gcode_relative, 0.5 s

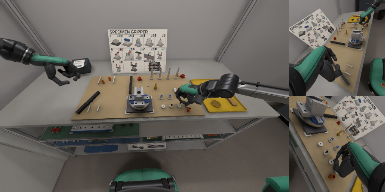R 456 -218 56, 3 2 -100, 87 49 4, 0, tips 17 36 106, 19 56 108, 6 45 63, -10 43 56, -22 42 51. L 479 284 183, -24 -24 -94, -71 71 0, 6, tips 18 -32 106, 18 -62 108, 6 -44 74, -10 -40 66, -22 -39 59. Base. Head -3 40. Camera 147 -5 456, 67 -4 -74, -5 -100 1

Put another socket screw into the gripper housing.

T1 G91 G1 X11.1 Y77.4 Z28.7 A-0.3 B-1.2 C-13.4 S0.0
T2 G91 G1 X0.0 Y0.0 Z0.0 A0.0 B0.0 C0.0 S5.9
